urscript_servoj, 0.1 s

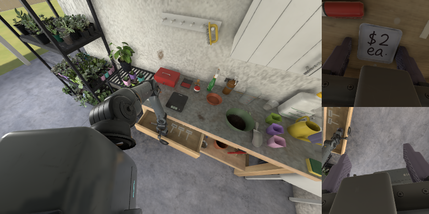R joints 155 -6 -140 65 79 101 -62, 388 51 883, 0 0 -100, 0 -100 0, 94. L joints 31 60 -107 78 -15 -18 161, 210 472 13, 4 7 -100, 86 -51 0, 80. Torso joints 617. Base. Camera 165 72 1020, 4 57 -82, 100 -8 0
servoj([2.7108, -0.1085, -2.4392, 1.1307, 1.3747, 1.7706, -1.0848]) # right
rq_move(0) # right
servoj([0.5379, 1.0467, -1.8599, 1.3545, -0.2664, -0.3168, 2.8161]) # left
rq_move(37) # left
set_torso([0.617])
set_base([0.000, 0.000, 0.0000])

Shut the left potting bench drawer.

servoj([2.7104, -0.1062, -2.4359, 1.1306, 1.3690, 1.7746, -1.0882]) # right
servoj([0.5358, 1.0338, -1.8583, 1.3426, -0.2648, -0.3212, 2.8204]) # left
rq_move(22) # left
set_base([0.000, 0.000, -0.0002])
